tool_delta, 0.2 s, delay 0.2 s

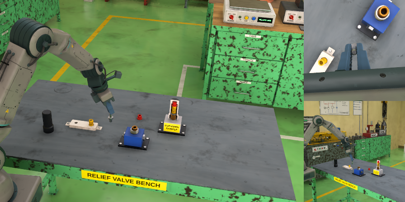R -134 809 1283, 30 94 16, 48 0 -88, 9. Camera 955, 2 51 86, 100 -5 0

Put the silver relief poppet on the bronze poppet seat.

R546567504494500514491
